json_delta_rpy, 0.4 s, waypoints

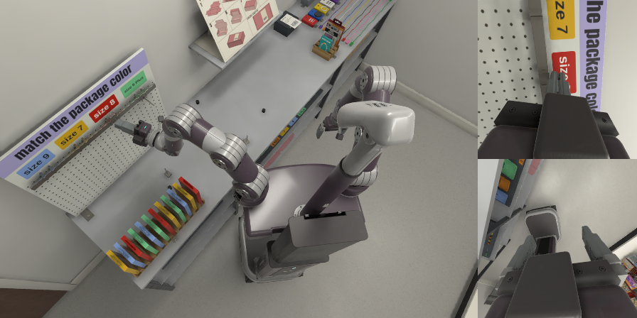R 345 -227 215, 0 0 -100, 0 -100 0, 94. L 356 660 426, 43 89 17, 12 -24 96, 4. Base. Camera -292 293 1435, 41 -7 -91, -11 -99 2

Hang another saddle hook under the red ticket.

{"right": {"position": {"x": -0.3, "y": 0.0, "z": 0.1}}, "left": {"position": {"x": 3.8, "y": 4.8, "z": -4.6}, "rotation": {"roll": -0.1, "pitch": -0.1, "yaw": 0.1}, "grip": 0.00}, "base": {"forward": -0.1, "left": 0.0, "turn_left": 0.0}}
